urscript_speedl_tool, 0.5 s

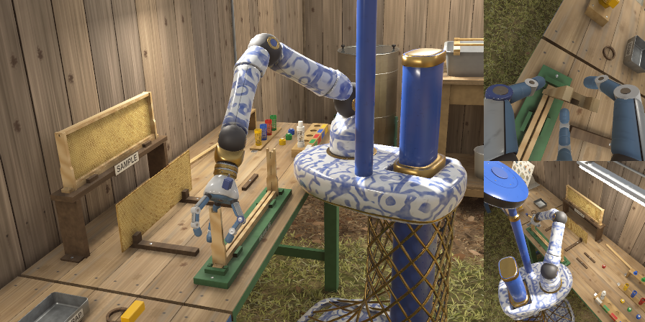R -108 621 1172, -23 78 -58, -93 0 37, 68, tips 0 -42 144, 36 21 144, -36 21 144. Base. Camera 726, -2 35 94, 100 6 0

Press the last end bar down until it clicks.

speedl(in_tool([-0.008, -0.003, 0.004, -0.01, -0.70, 0.00]), a=5)
rq_move(133)
set_thumb([0.000, 0.000, 0.000])
set_index([0.000, 0.000, 0.000])
set_middle([0.000, 0.000, 0.000])
set_base([0.000, 0.000, 0.000])
